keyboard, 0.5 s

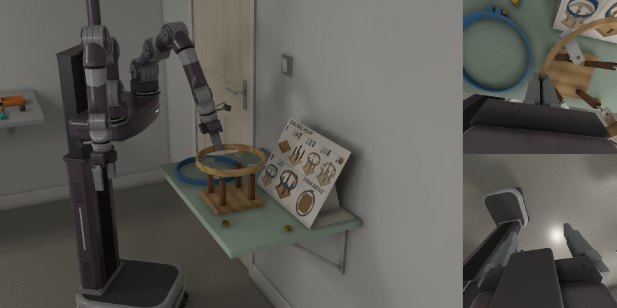R -449 821 1811, 1 100 0, -21 0 -98, 94. L -59 793 2068, 24 97 10, 40 -1 -91, 9. Base. Camera 972, 0 37 93, 100 1 0

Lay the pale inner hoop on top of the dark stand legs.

L> f6 s2 k1 x9
